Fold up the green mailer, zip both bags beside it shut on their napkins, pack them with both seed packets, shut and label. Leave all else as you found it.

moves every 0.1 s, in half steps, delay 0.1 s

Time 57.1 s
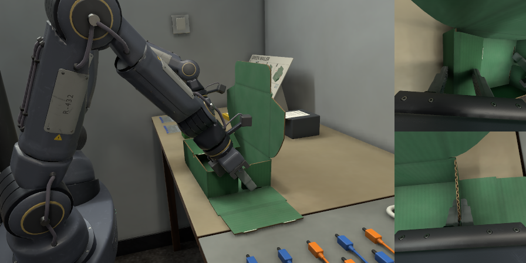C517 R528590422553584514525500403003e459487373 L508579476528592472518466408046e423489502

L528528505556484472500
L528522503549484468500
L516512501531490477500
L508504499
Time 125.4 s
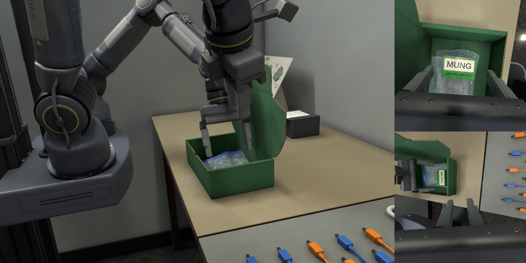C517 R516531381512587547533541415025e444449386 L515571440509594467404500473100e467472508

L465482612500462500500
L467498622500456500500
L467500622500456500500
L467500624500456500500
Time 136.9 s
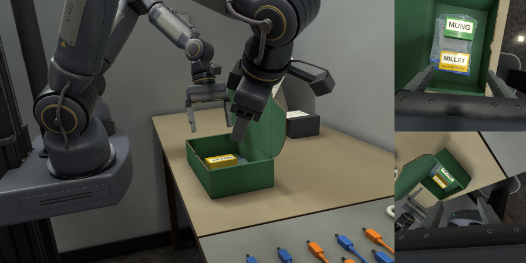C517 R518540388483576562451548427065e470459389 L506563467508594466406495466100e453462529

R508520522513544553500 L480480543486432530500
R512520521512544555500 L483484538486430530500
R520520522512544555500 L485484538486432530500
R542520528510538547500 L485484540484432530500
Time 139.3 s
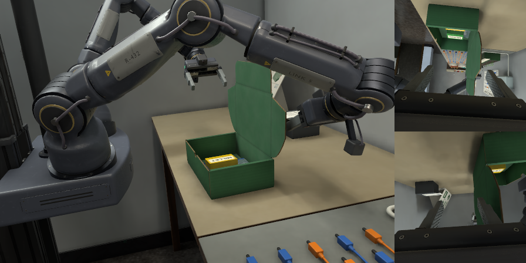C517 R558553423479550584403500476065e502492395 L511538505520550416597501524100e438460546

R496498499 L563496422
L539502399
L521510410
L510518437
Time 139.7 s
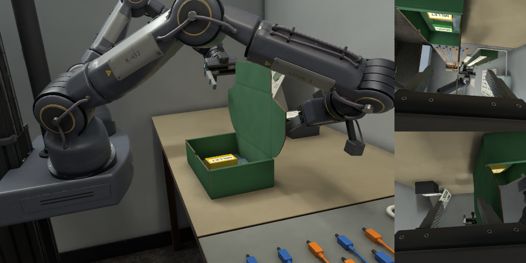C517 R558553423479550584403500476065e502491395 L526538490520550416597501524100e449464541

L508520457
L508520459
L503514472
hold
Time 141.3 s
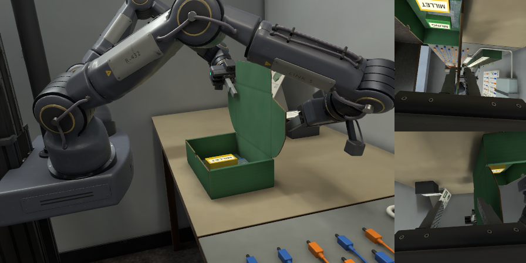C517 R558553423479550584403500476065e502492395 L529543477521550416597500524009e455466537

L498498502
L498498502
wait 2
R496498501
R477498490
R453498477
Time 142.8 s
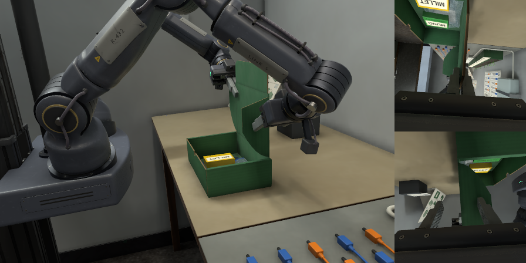C517 R540553430479550584403500476065e492475398 L529543478520550416597500523003e455466537

R499498506
R500498502500500500500
hold
R497498504500500500460
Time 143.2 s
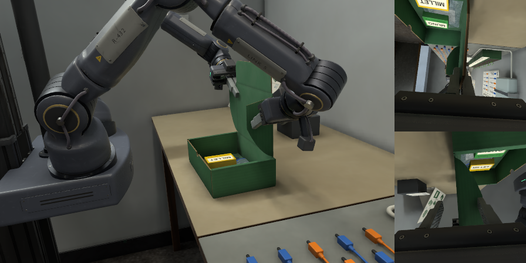C517 R540553433479550584403500476065e492475399 L529543478521550416597500524003e455466537

R495498505500500500460
R493498507500500500460
R490498508
R490498510500502500460
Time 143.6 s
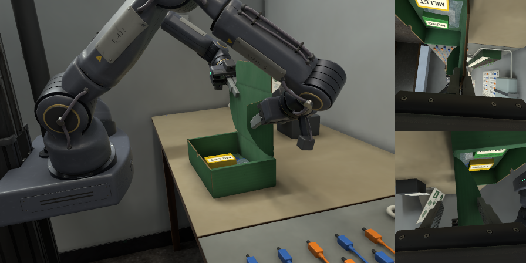C517 R539553434478550584403500475059e492475400 L529543477521550416597500524003e455466537

R492498511500502500460
R492498509500500498470
hold
hold
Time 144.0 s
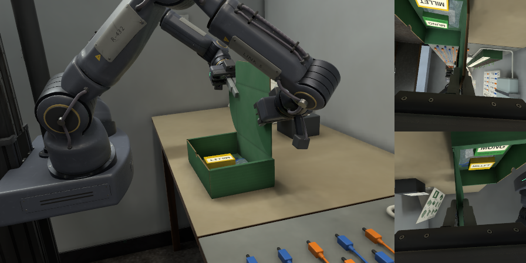C517 R538553435479550584403500476008e491473400 L529543477520550416597500523003e455466537

hold
L500498500500498500540
L500498500500498500540
L500498498500498500540
L498500500500498500540
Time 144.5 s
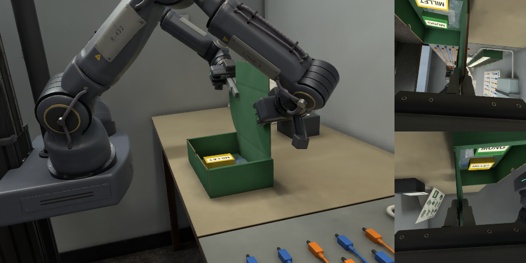C517 R538553436479550584403500475007e491473400 L529543477520550416597500523009e455466537

L498500502500498500540
L500498502500498498527
hold
L498498502500500500500
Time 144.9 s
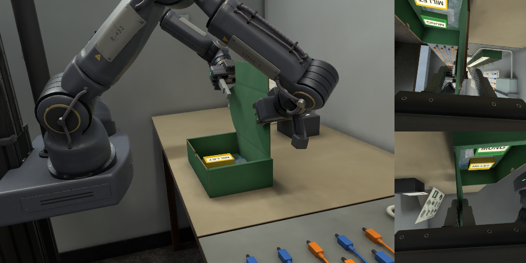C517 R538553436479550584403500475007e491473400 L529543477521550416597500524061e455466537

L495494515496502499500
L489482549488502498500
L487472579478502496500
L492474590475502493500e495522548
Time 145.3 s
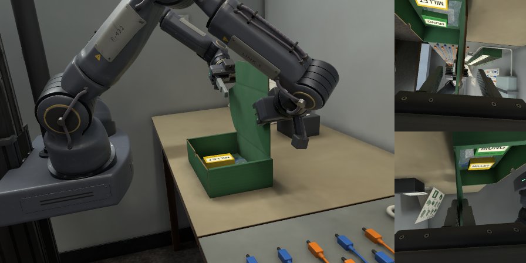C517 R538553436479550584403500475007e491473400 L528541482521546414597500524065e454467540

L506484591473502493500
R498498502 L526498578471502493500
L546512559467502492500
L564522530467500492500
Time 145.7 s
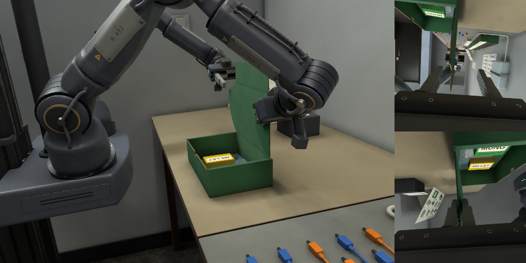C517 R538553436479550584403500475007e491473400 L530538501522527406597500522065e455474551

L560526493472500495500
L532524447484500497500
L494516432
L459506458
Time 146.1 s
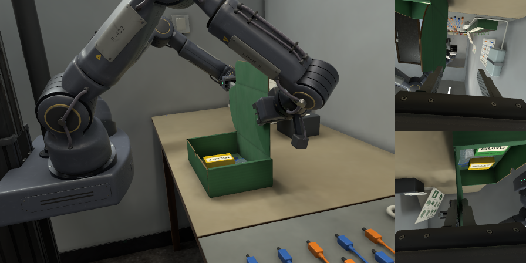C517 R538553436479550584403500475007e491473400 L542543500521507403598500522065e466491554

L442500485500498500500
L440500483
L448500462
L465500445
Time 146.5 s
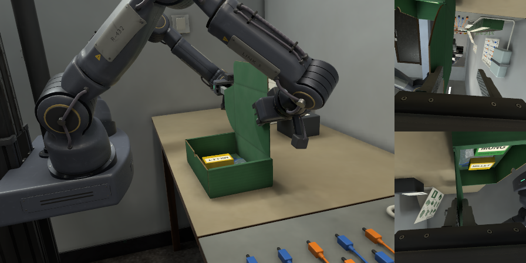C517 R537553436478550584403500474007e491473400 L532544493523507403597500523064e462485555

L484498432
L509498430
L520498445
L514498468
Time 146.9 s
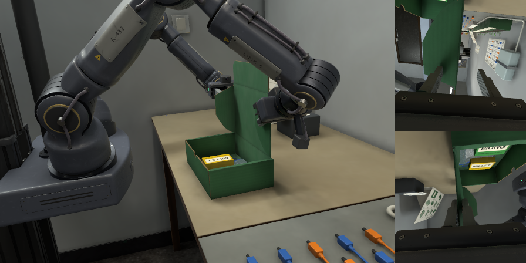C517 R538553435478550584403500474007e491474400 L529544481522507403597500522065e462484552

hold
hold
hold
hold
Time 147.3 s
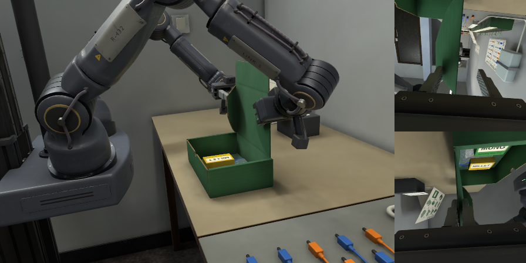C517 R538553436479550584403500475007e491473400 L530544478522507403598500522065e464484550

L500498488500500500460
L500498480500500500460
L498498475500500500460e509498485
L498500477e509498485
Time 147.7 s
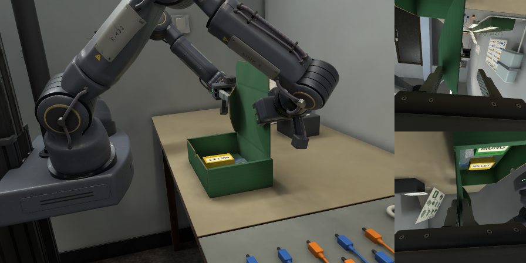C517 R538553436479550584403500476007e491473400 L530544475522507403598500522060e465484549

R496498501500500500500 L498500477500498500460
L498498477500498500461
L499498486
R497498504
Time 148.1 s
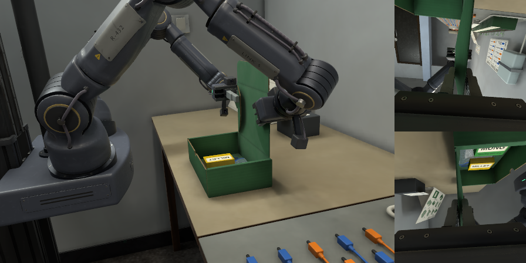C517 R538553436479550584403500476007e491473400 L530544470522507403597501522013e466484547

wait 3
R495498503500500500540
R495498503500500500540
R495498503500500500540
R495498503502500500540
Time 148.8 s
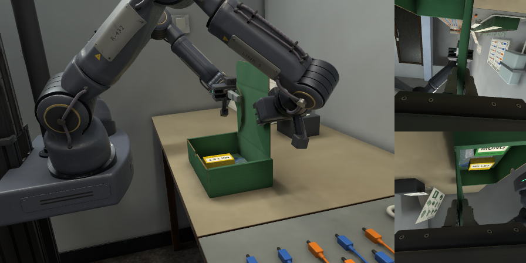C517 R538553436479550584403500476007e491473400 L530544470521507402598501521010e466484547

R495498503502500500540
R498500500500500500540
R498500500498500500537
hold
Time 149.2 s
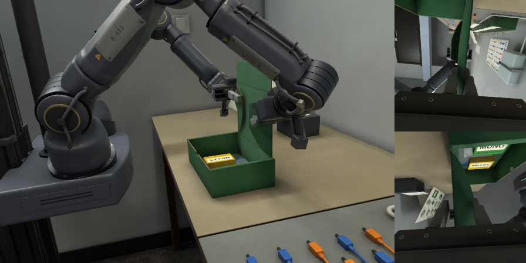C517 R537553436479550584403500475047e491473400 L530544470522507403597501522009e466484547

hold
hold
hold
hold
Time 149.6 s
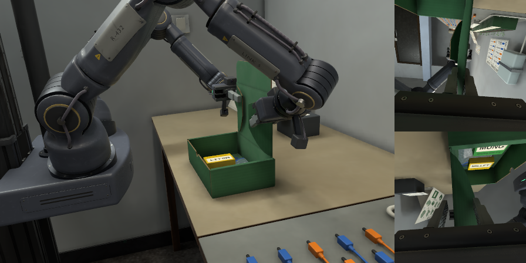C517 R537553436479550584403500475052e491473400 L530544470522507403597501522009e466484547

hold
hold
R497480493496502499500
R496448479488506498500
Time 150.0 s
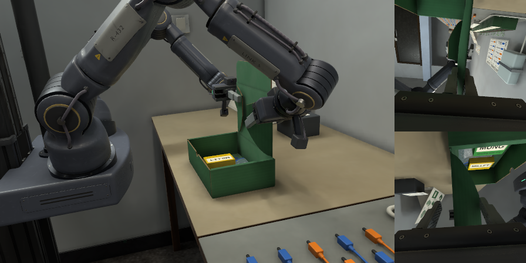C517 R537553436479550584403500476072e491473400 L530544470522507403598501522009e466484547

R498426465485506495500
R506424456
R520426459e491494496
R532432469
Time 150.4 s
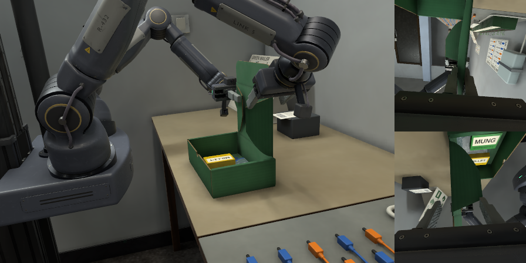C517 R539538428483557580402500479072e483465399 L530544470522507403597500522009e466484547

R547436488
R560444507502500500500
R558452529
R544462547504500501500
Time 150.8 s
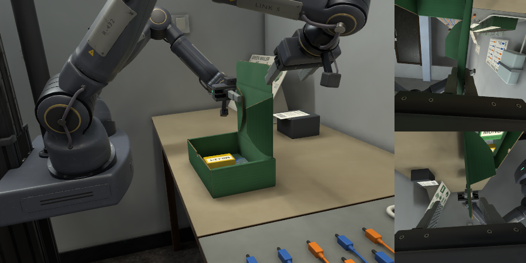C517 R550524427482557580402500479072e486469399 L530544470522507403597501522009e466484547

R521474563
R496488579
R473492570
R454494540
